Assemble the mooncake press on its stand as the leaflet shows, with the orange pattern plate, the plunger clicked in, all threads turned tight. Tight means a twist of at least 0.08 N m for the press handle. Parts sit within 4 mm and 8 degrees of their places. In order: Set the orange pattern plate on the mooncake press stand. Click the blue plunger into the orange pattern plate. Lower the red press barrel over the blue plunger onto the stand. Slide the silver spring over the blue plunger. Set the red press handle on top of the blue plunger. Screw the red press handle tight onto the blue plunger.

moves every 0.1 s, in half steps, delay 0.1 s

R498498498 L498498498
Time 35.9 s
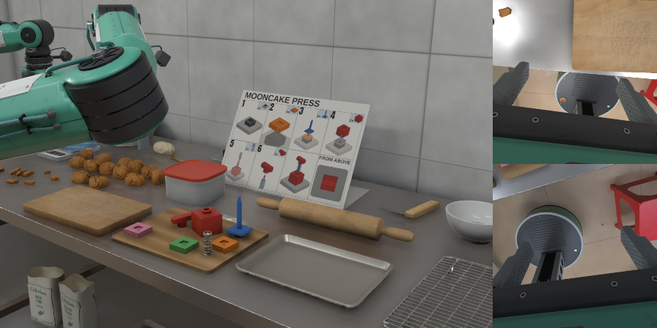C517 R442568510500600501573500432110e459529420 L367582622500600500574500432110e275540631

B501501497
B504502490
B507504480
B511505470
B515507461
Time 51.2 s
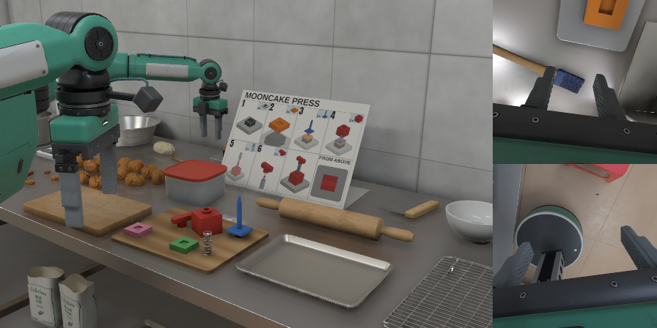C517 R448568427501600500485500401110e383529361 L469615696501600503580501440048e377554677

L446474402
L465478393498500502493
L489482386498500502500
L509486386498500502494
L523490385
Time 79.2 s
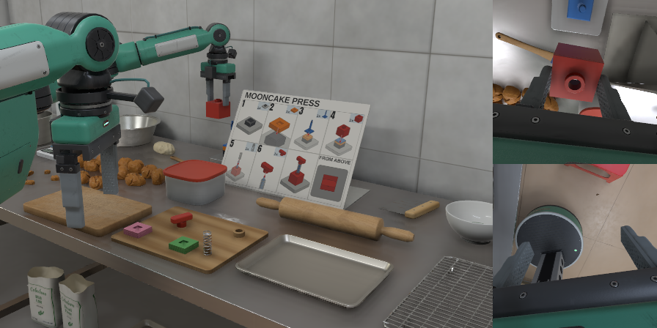C517 R448568427501600500486500401110e383529361 L481589701500600498577499436055e392553675

L549518560504494500500e581486473
L536512541502496498500e561486477
L517502519
hold
hold
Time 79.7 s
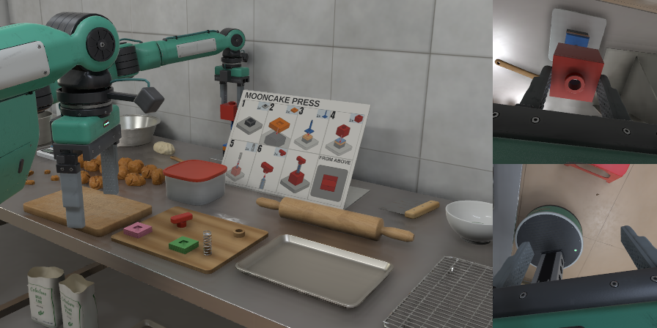C517 R448568427501600500486500401110e383529361 L490594713500600500579500439055e408550670

hold
hold
hold
L500496496
L500494494
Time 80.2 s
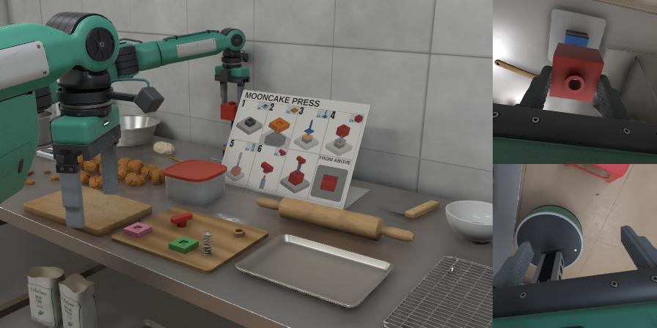C517 R448568427501600500485500401110e383529361 L491594713500600500579500439055e408550670

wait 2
L498496498
hold
L498502498
L498516498
L496534498
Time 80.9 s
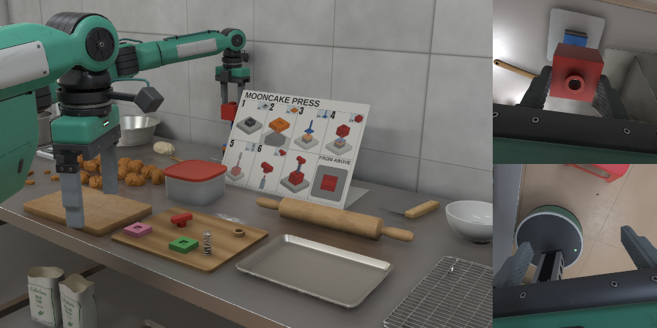C517 R448568427501600500486500401110e383529361 L491595713500600500579500439055e408550670

L496548498
L496552498
L496546498
L498538498
L498530498
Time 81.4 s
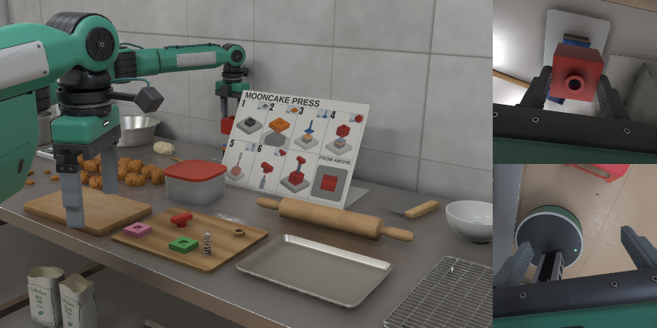C517 R448568427501600500486500401110e383529361 L491607713500600500579500439055e407553671

L498522498
L496510500
hold
hold
hold
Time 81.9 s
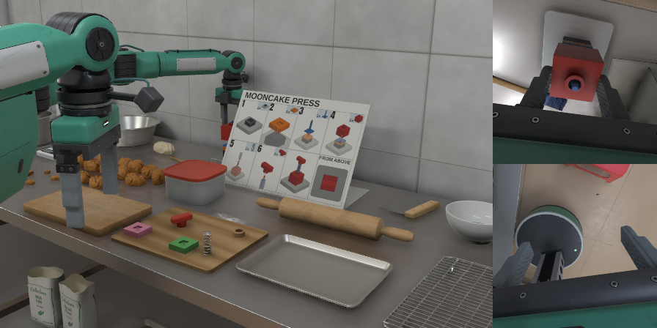C517 R448568427501600500486500401110e383529361 L491611713500600500579500439055e407554671

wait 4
L496514498
L496532498
L496542500
L498544498
L498540498
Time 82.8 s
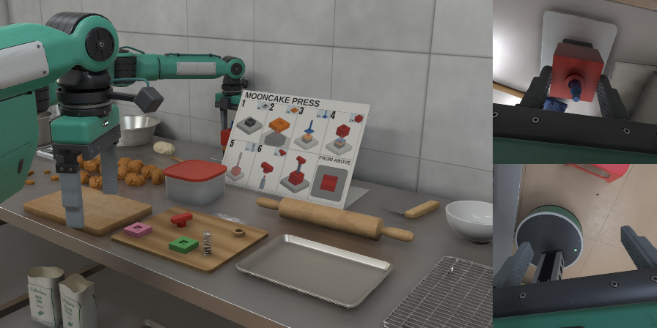C517 R448568427501600500486500401110e383529361 L490618713500600500579500439055e407556671

L498534498
L498526498
L498520498
L498510498
hold
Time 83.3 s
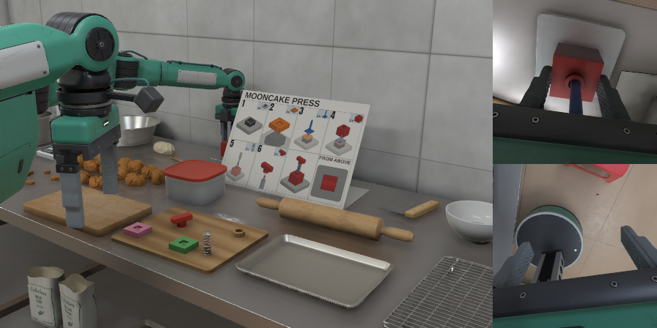C517 R448568427501600500486500401110e383529361 L490626713500600500579500439055e408557670

hold
hold
L498502498500500500516
hold
hold
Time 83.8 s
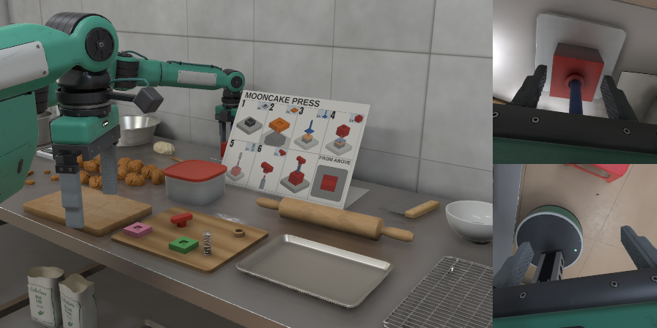C517 R448568427501600500486500401110e383529361 L490626713500600500579500439071e408557670

hold
L498490498
L498470498
L481450487
L452444466
L426446451502500500493
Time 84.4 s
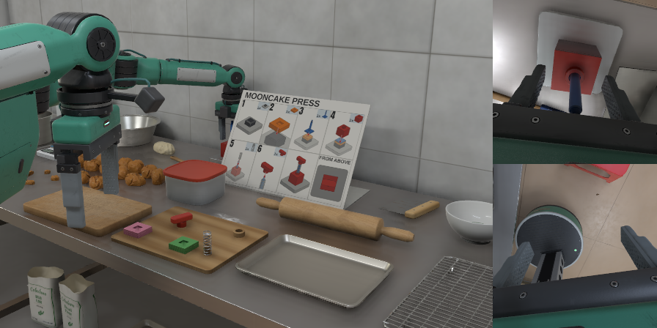C517 R448568427501600500486500401110e383529361 L490622712500600500579500439071e406556671

L413452442
L413458434
Re504500502 L417462428498500500493e402502512
L424466415
L436474405498500500493
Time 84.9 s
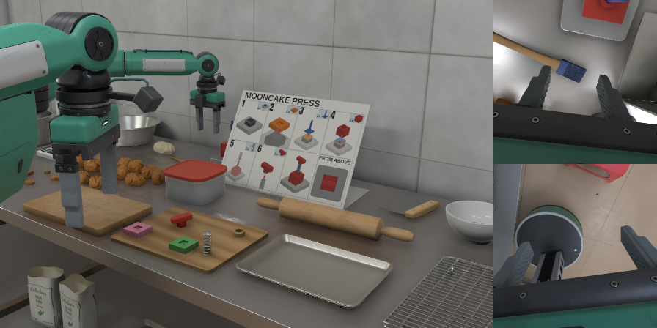C517 R448568427501600500485500401110e383529361 L469610697500600501579500439057e377553677

L453482396
L471490387498500502493
L489498382e502502502
L503504382498500502493e522504503
L511508383e538502502
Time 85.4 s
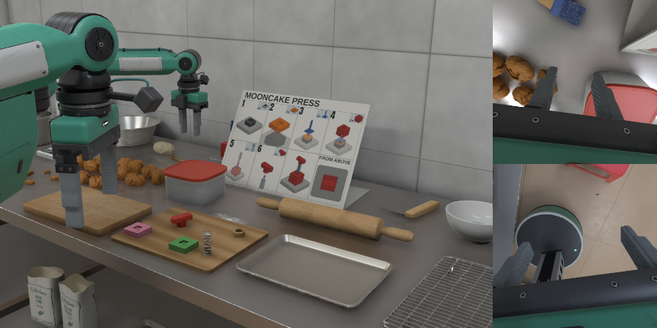C517 R448568427501600500485500401110e383529361 L459606669500600501579500439043e366554677

L513510383498500500496e546498500
L513510383e554498500
L513508383e562500497
L513508385
L513508385
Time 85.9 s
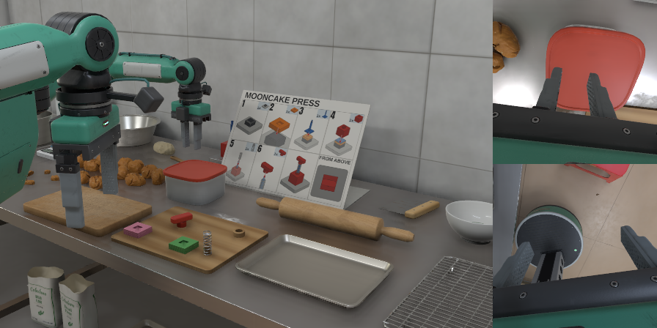C517 R448568427501600500486500401110e383529361 L464609636500600500580500439032e382554677

L513508385
L513510385
L513510387
L513508387e601500470
L513508385e606498459
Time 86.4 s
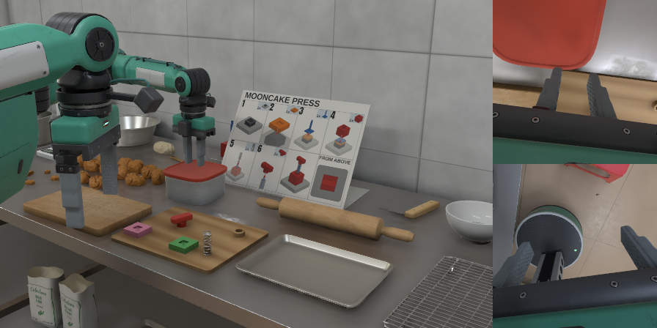C517 R448568427501600500486500401110e383529361 L467612609500600500580500439032e400555673

L513508385e606500451
L511510387
L513508387
L513508387
L513510387
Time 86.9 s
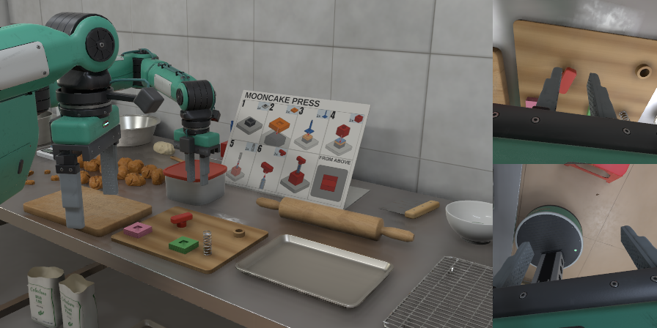C517 R448568427501600500485500401110e383529361 L472615578500600500580500439032e427555660

L513510387e592502414
L513508385
L513508389
L511508391
L510506407
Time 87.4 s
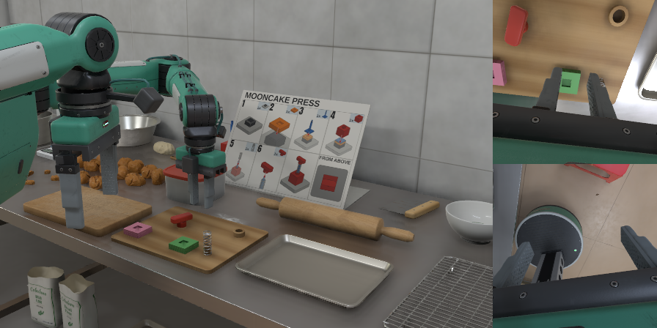C517 R448568427501600500486500401110e383529361 L476618545500600500580500439032e455558633

L507506432
L504504460
L501500484
hold
hold
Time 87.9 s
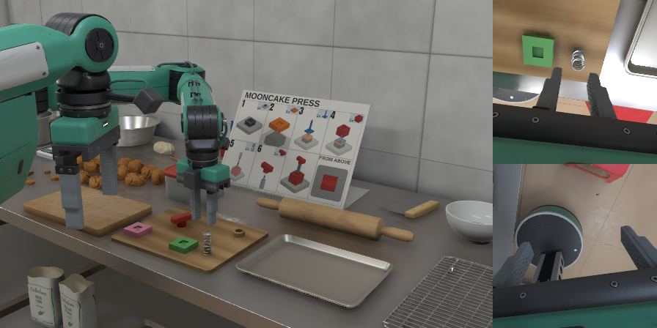C517 R448568427501600500486500401110e383529361 L478619532500600500580500439032e460559623

hold
hold
hold
L498500504
L498500506
L498500504
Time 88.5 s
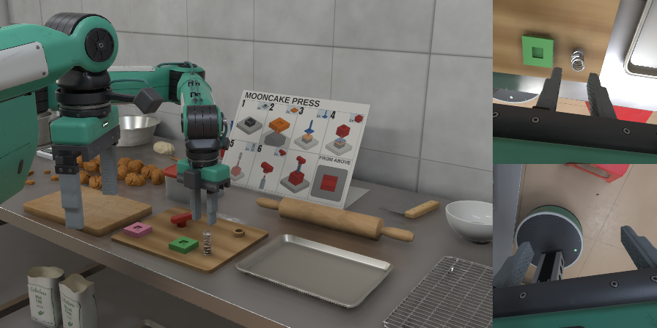C517 R448568427501600500485500401110e383529361 L478619532500600500579500439032e460559624

hold
hold
L504520502
L508542502e502514494
L506556500
L502556500
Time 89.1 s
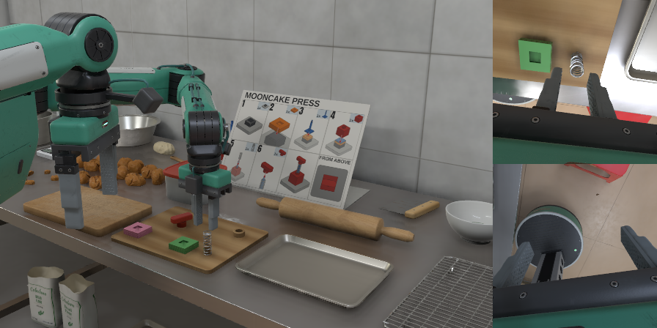C517 R448568427501600500486500401110e383529361 L479625532500600500580500439032e460562623

L498550500
L498534502
L498516500
hold
hold
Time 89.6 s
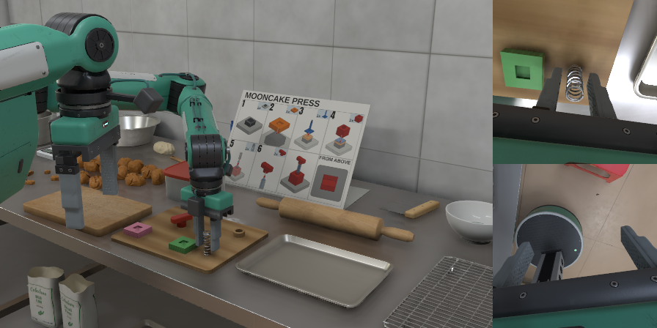C517 R448568427501600500486500401110e383529361 L479635532500600500580500439032e460566623

L498498502500500500493
hold
L498498502500500500493
hold
L498500500500500500493
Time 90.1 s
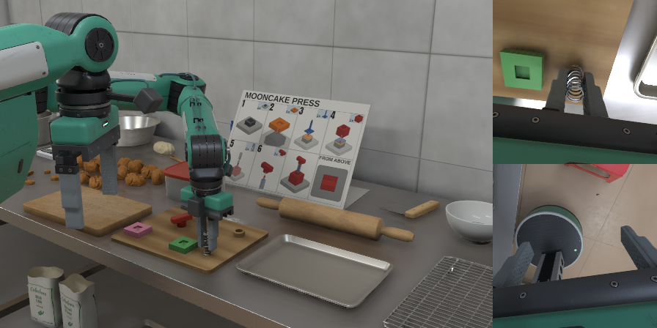C517 R448568427501600500485500401110e383529361 L479635532500600500579500439019e460566623

hold
hold
hold
L498478502
L498454504
L499430514
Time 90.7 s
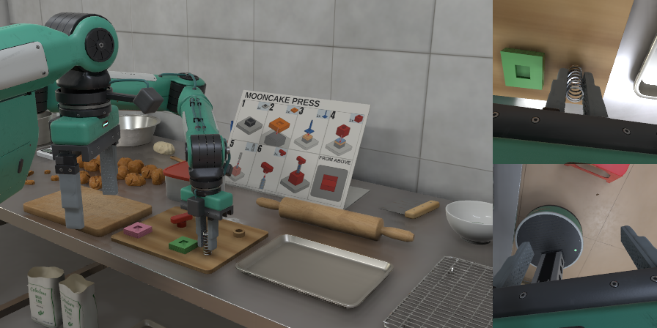C517 R448568427501600500486500401110e383529361 L479632532500600500579500439018e460564623

L497420530e489456528
L495432562
L494450590
L495466606
L495470610
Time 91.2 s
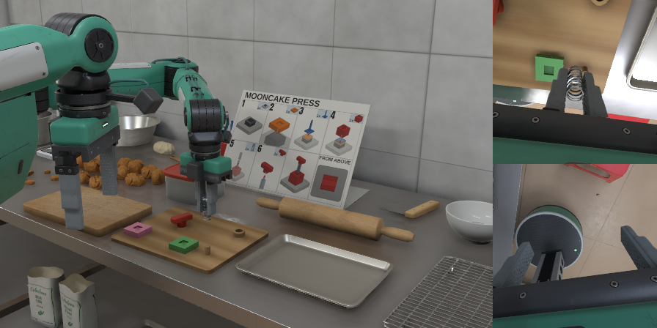C517 R448568427501600500486500401110e383529361 L479617544500600500579500439018e454557634

L493472610502500500500
L493470608e427484575
L493472606e423486569
L495470606e421488563
L495472608e420490555
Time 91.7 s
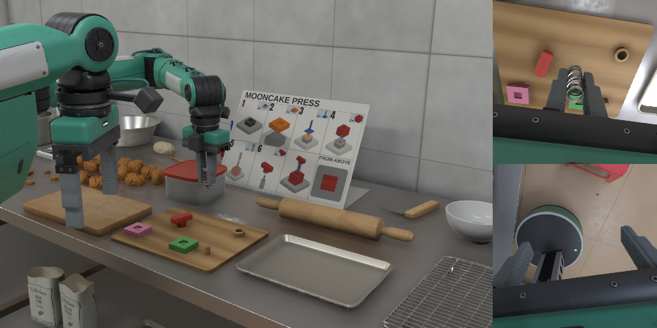C517 R448568427501600500485500401110e383529361 L477609573500600500579500439018e434553656

L495472608
L493470608
L493470606
L495470606
L495470606
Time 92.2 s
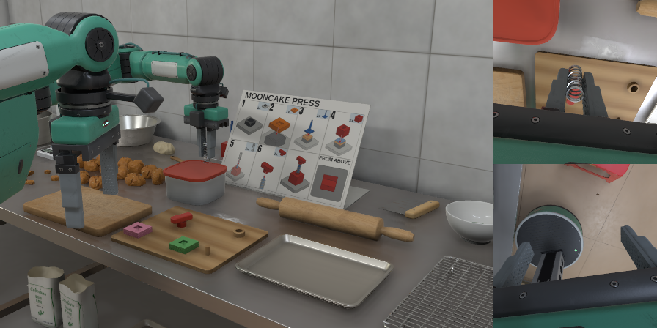C517 R448568427501600500486500401110e383529361 L476601604500600500579500439018e407552671

L495470606
L495470606
L495470606
L495470606
L493472608
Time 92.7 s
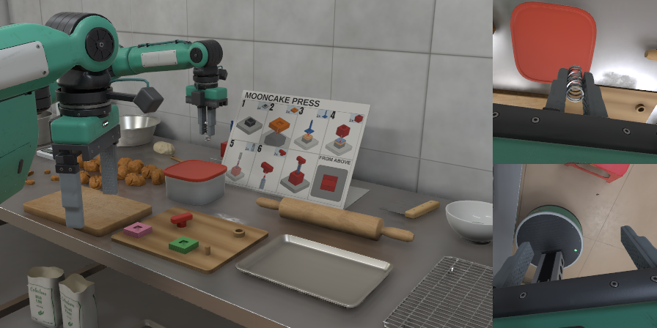C517 R448568427501600500486500401110e383529361 L475594633500600500579500439018e391553675

L493472606
L495470606
L497470606
L501476608
L507482608
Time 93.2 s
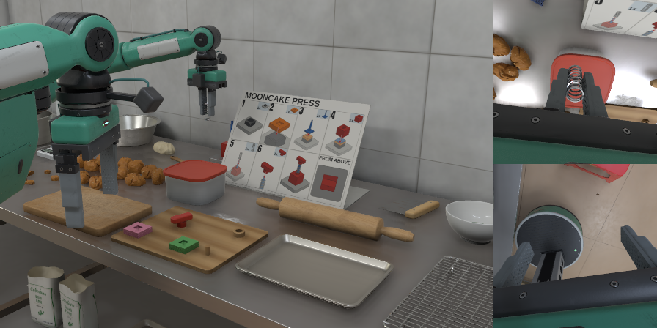C517 R448568427501600500486500401110e383529361 L473587659500600500579500439018e384553677

L517490607
L525498607
L534506603
L540512600
L548516596
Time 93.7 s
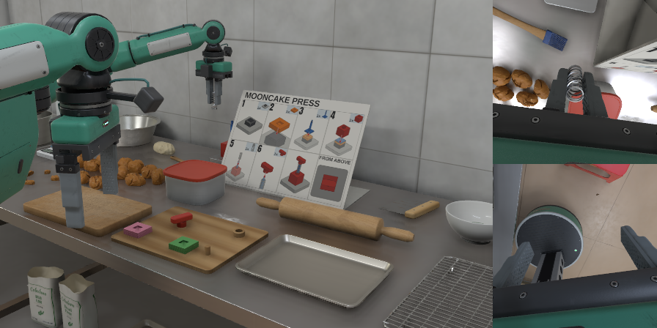C517 R448568427501600500486500401110e383529361 L478586688500600499579500439018e388553676

Re502502500 L548522594e575490481
L544530582
L537532568
L522540539
L509538514
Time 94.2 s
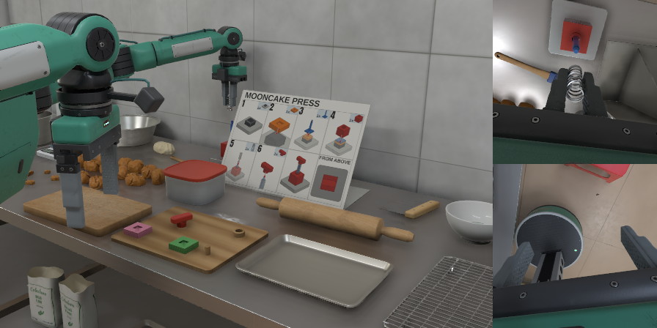C517 R448568427501600500486500401110e383529361 L490594712500600499579500439018e408551671

L500524500
hold
L500498496
hold
hold
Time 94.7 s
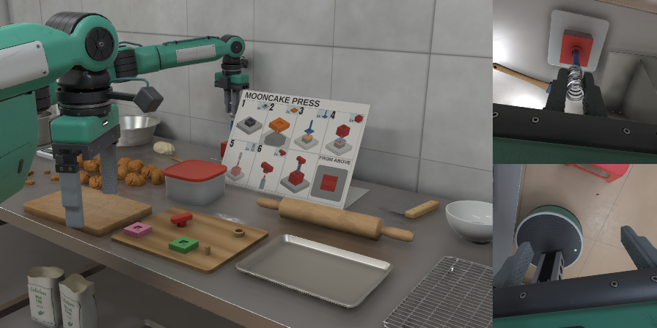C517 R448568427501600500486500401110e383529361 L490599713500600500579500439018e408552671

hold
L498496496
L498494494
hold
hold
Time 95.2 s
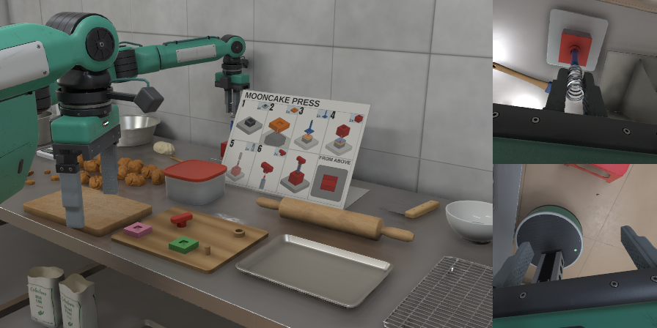C517 R448568427501600500486500401110e383529361 L491599713500600500579500439018e407552671

hold
L496512498
L496526498
L496532498
L498534498
L498540498
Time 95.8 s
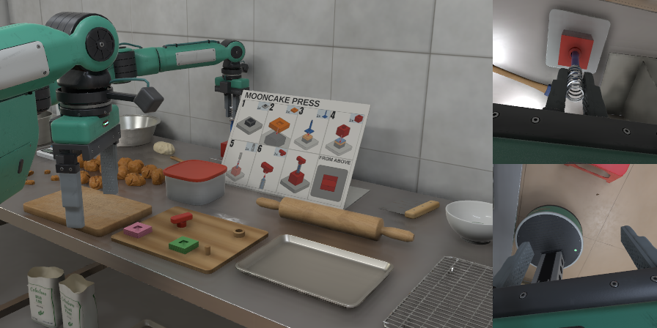C517 R448568427501600500485500401110e383529361 L490603713500600501579501439018e407553671

L498544498
L498544498
L498540498
L498530498
L496520498498500500520
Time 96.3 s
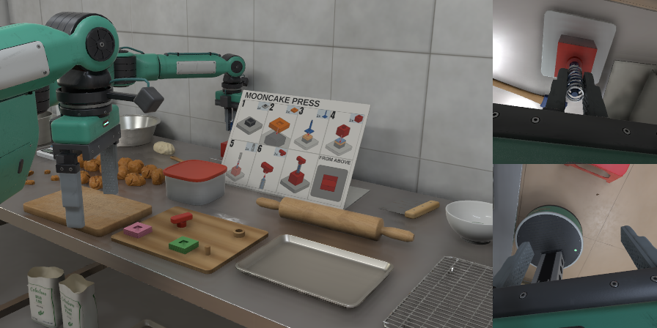C517 R448568427501600500486500401110e383529361 L491615713500600501579501439018e407556671

L496508498
hold
hold
L498494498502498498500
L498478498502494498500
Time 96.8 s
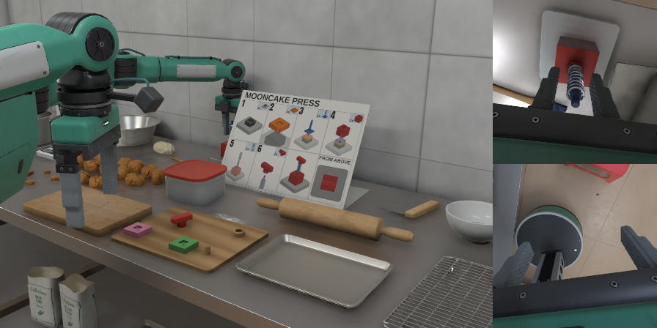C517 R448568427501600500485500401110e383529361 L490618713500600500580500440038e407556671

L498456498500488500500
L498434498500480500500
L498424498500476500500
L498438500500468500500
L498460498500460500500
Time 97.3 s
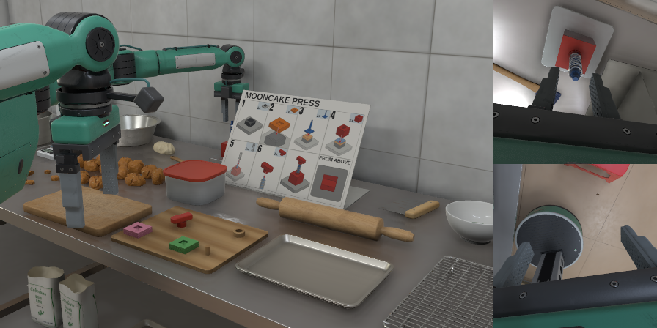C517 R448568427501600500485500401110e383529361 L490604713500600500590500456038e407554671

Re504500502 L498480498500452500500e508490498
L498490500500446500500
L498492498500440500500
L498494498500440500500
L498494498500440500500
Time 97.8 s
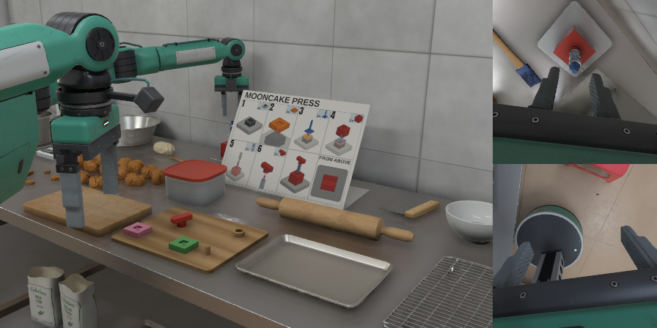C517 R448568427501600500486500401110e383529361 L491601713500600500600500505038e407553671

L498494498500440500500
L498494498500438500500
L498494498500440500500
L498494498500442500500
L498492498500446500500
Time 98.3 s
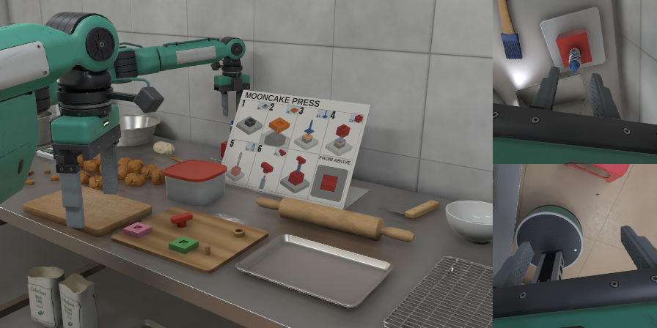C517 R448568427501600500486500401110e383529361 L491600713500600500583500556038e408553671

L498494500500454500500
L496496498500462500500
L496496498502474500500
L498494498502482500500
hold
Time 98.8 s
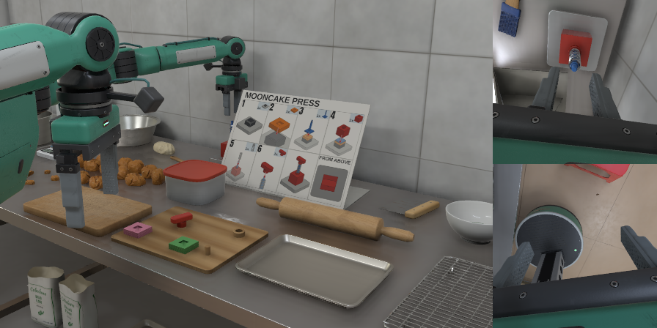C517 R448568427501600500485500401110e383529361 L490600713500600500561500579038e407553671

hold
hold
L485492481500508500497
L468488461500516500500
L449480440500526500500
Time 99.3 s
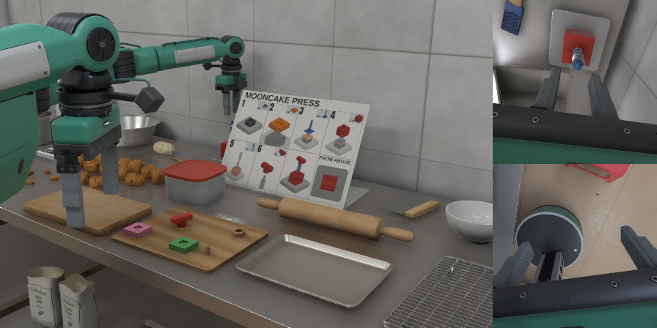C517 R448568427501600500486500401110e383529361 L488599709500600501565500576035e402553673

L439476423498534500500
L434476413498538500500
L434478407498540500500
Re504500502 L440484400500542500500e434506509
L447492396500542500500e446508506
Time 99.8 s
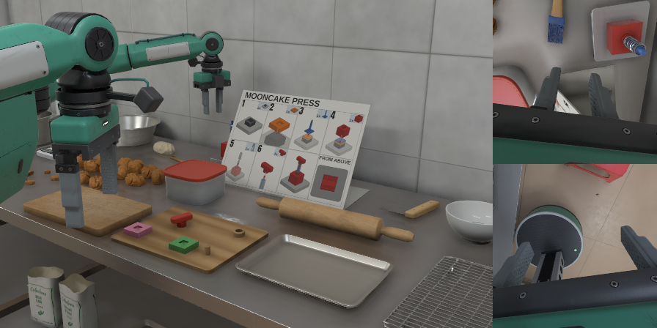C517 R448568427501600500485500401110e383529361 L472594687500600501587499550035e381553677

L459502392498542500500e464506504
L467510389498542502500e478502501
L477518389498542502500e494500500
L487524388498540500500e508498500
L491530388498540500500e518498499
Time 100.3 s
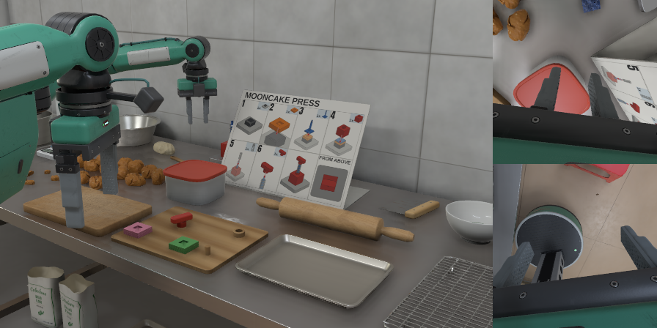C517 R448568427501600500485500401110e383529361 L465597659500600501599500515035e375554677

L493532388498540500500e528498499
L493530388498540500500e536498498
L493530390498538500500e544500496
L491530390500538500500
L491530390500538500500
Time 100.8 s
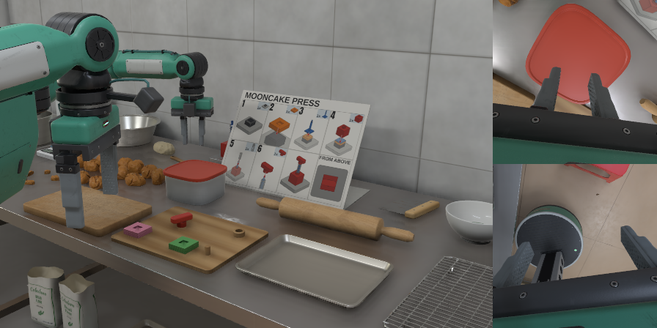C517 R448568427501600500486500401110e383530361 L464605632500600500599500483035e381554677

L493528392498538500500
L493530392498538500500
L493530392500540500500
L491530392500540500500e589502474
L491530392498538500500e595500466
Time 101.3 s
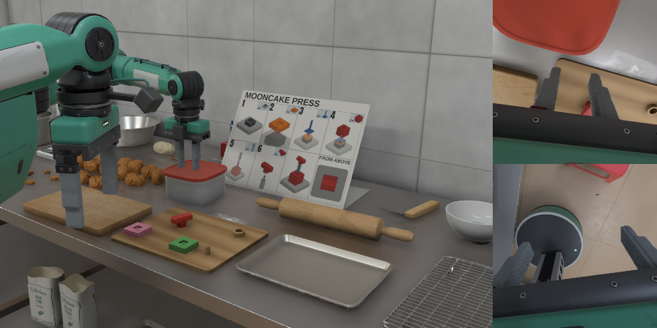C517 R448568427501600500486500401110e383530361 L463614604500600501586500449035e399555674

L493528392498538500500
L494528396500536500500
L494526402500534500500
L493522422498528500500
L494514446498520500500
